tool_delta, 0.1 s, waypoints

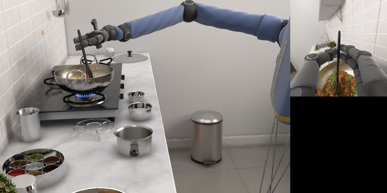R -284 321 1687, -35 0 -94, -92 21 34, 0, tips 0 -13 176, 15 10 177, -15 11 178. Base. Camera 658, -1 32 95, 100 4 0

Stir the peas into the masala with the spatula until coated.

R502502505500499500501t500528485i500479490m500474487 B500500500
